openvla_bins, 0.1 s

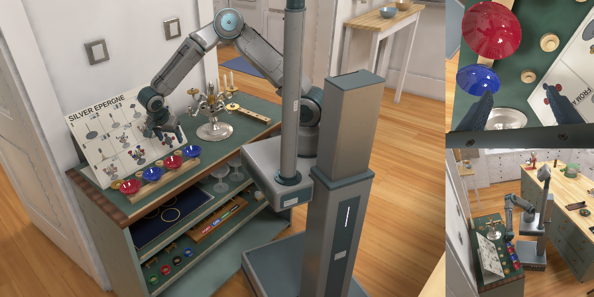R -201 -38 1344, 17 56 81, -95 -12 29, 72. Base. Camera 839, -7 -83 -55

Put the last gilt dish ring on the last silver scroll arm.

113 139 124 127 113 118 167 128 128 128
